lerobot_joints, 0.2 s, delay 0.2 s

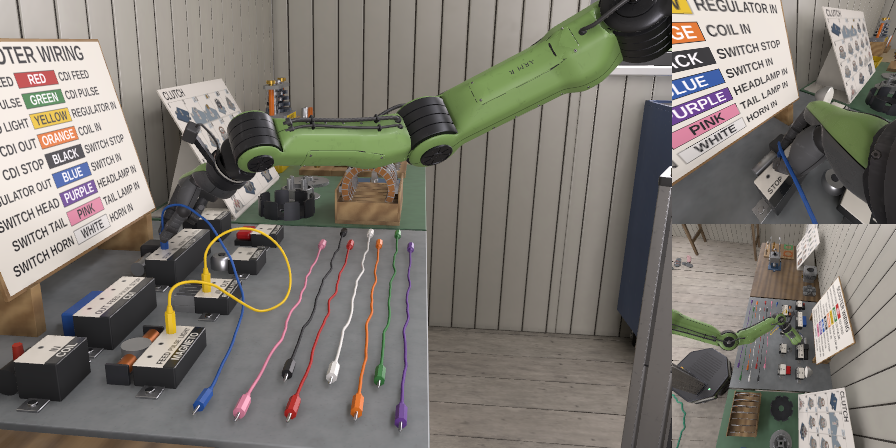R joints 27 53 57 -73 117, 474 -743 73, 46 -35 -82, -59 -81 1, 8, tips 15 30 124, 16 63 125, 7 43 67, -10 41 59. Torso joints 667. Base. Camera 1093 20 358, -79 -55 -28, -58 82 0
{"j1.pos": 26.9, "j2.pos": 52.7, "j3.pos": 56.8, "j4.pos": -73.1, "j5.pos": 117.4, "grip.pos": 8, "thumb_x.pos": 15.2, "thumb_y.pos": 29.8, "thumb_z.pos": 124.2, "index_x.pos": 15.6, "index_y.pos": 62.6, "index_z.pos": 125.4, "middle_x.pos": 6.8, "middle_y.pos": 43.0, "middle_z.pos": 66.9, "ring_x.pos": -10.0, "ring_y.pos": 41.2, "ring_z.pos": 59.3, "t1.pos": 667.1, "forward.pos": 0.0, "left.pos": 0.0, "turn_left.pos": 0.0}

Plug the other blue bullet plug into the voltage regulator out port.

{"j1.pos": 25.9, "j2.pos": 53.1, "j3.pos": 59.0, "j4.pos": -75.6, "j5.pos": 118.4, "grip.pos": 8, "thumb_x.pos": 14.9, "thumb_y.pos": 30.6, "thumb_z.pos": 124.2, "index_x.pos": 15.4, "index_y.pos": 63.0, "index_z.pos": 125.3, "middle_x.pos": 5.8, "middle_y.pos": 43.1, "middle_z.pos": 73.4, "ring_x.pos": -10.0, "ring_y.pos": 40.2, "ring_z.pos": 65.3, "t1.pos": 667.1, "forward.pos": -0.1, "left.pos": 0.0, "turn_left.pos": 0.0}
